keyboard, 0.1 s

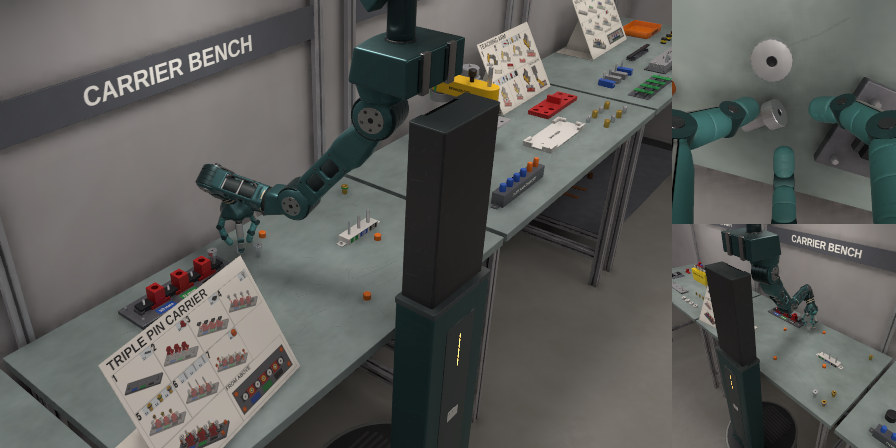R -288 1129 1764, 0 100 0, -74 0 -67, 45, tips 0 -31 152, 26 15 153, -27 15 153. Base. Camera 1174, -1 52 85, 100 1 0

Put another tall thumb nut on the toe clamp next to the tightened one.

> d1 f5 w1
